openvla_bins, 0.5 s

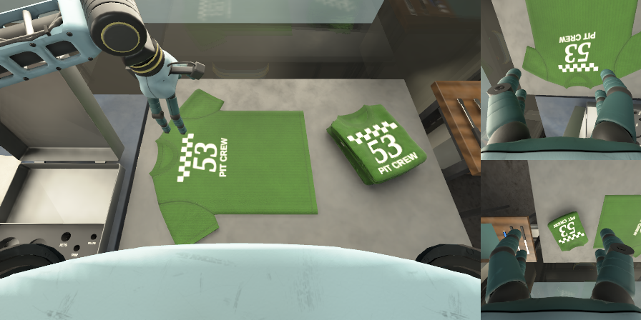R 469 -82 309, 0 44 90, -100 0 0, 112, tips 19 -66 131, 19 66 131, -19 66 131, -19 -66 131. L -135 -132 512, 13 24 96, -12 97 -22, 112, tips 19 66 131, 19 -66 131, -19 -66 131, -19 66 131. Base. Head 0 64. Camera 658, 0 -43 -90

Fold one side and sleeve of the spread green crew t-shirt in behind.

128 128 128 128 128 128 255 128 128 128 128 128 128 128 128 128 128 128 128 110 148 123 107 111 120 255 128 128 128 128 128 128 128 128 128 128 128 128 128 128 128 128 128
